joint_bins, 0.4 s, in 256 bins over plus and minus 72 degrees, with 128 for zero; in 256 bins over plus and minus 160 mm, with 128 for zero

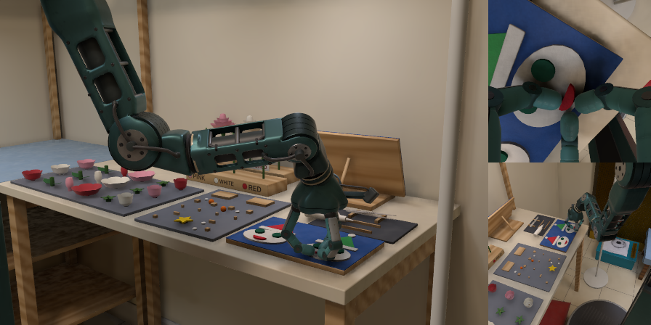R joints 43 15 84 33 -77 122, 428 -248 14, 0 0 -100, -97 -23 0, 15, tips 0 -18 136, 13 7 133, -12 7 134. Torso joints 726. Base. Camera -219 -875 387, 59 78 -21, 79 -61 -2

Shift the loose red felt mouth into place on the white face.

128 128 130 128 126 129 31 128 127 128 128 128 128 128 128 128 128 128 128 128
